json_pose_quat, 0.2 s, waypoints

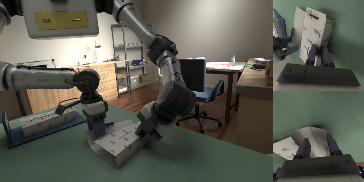R 384 78 43, 4 1 -100, -96 -29 -5, 51. L 474 221 44, -52 -38 -76, 62 45 -65, 19. Base. Camera 918 95 316, -93 24 -27, 27 96 -8
{"right": {"position": [0.384, 0.078, 0.043], "rotation": [0.017, -0.803, 0.596, -0.015], "gripper": 0.051}, "left": {"position": [0.474, 0.221, 0.044], "rotation": [0.154, -0.426, -0.837, 0.307], "gripper": 0.019}, "base": [0.000, 0.000, 0.000]}

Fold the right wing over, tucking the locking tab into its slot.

{"right": {"position": [0.388, 0.080, 0.049], "rotation": [0.030, -0.808, 0.588, -0.019], "gripper": 0.050}, "left": {"position": [0.470, 0.220, 0.038], "rotation": [0.154, -0.428, -0.837, 0.305], "gripper": 0.018}}
